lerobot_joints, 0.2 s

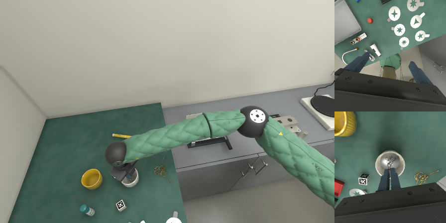R joints 103 25 -108 69 -75 82 -134, 972 -139 73, 0 0 -100, -8 -100 0, 6. L joints 121 46 -95 116 117 -97 71, 624 151 312, 0 0 -100, 0 -100 0, 110. Torso joints 576. Camera 675 26 834, 31 -58 -76, -89 -45 -2
{"right_j1.pos": 102.9, "right_j2.pos": 25.2, "right_j3.pos": -108.1, "right_j4.pos": 69.5, "right_j5.pos": -75.0, "right_j6.pos": 82.4, "right_j7.pos": -133.8, "right_grip.pos": 6, "left_j1.pos": 121.3, "left_j2.pos": 45.9, "left_j3.pos": -94.5, "left_j4.pos": 115.9, "left_j5.pos": 117.0, "left_j6.pos": -96.6, "left_j7.pos": 70.7, "left_grip.pos": 100, "t1.pos": 575.8}

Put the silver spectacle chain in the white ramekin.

{"right_j1.pos": 101.5, "right_j2.pos": 25.0, "right_j3.pos": -109.6, "right_j4.pos": 69.4, "right_j5.pos": -75.4, "right_j6.pos": 79.9, "right_j7.pos": -133.8, "right_grip.pos": 0, "left_j1.pos": 121.3, "left_j2.pos": 45.9, "left_j3.pos": -94.5, "left_j4.pos": 116.0, "left_j5.pos": 117.0, "left_j6.pos": -96.6, "left_j7.pos": 70.7, "left_grip.pos": 100, "t1.pos": 575.9}
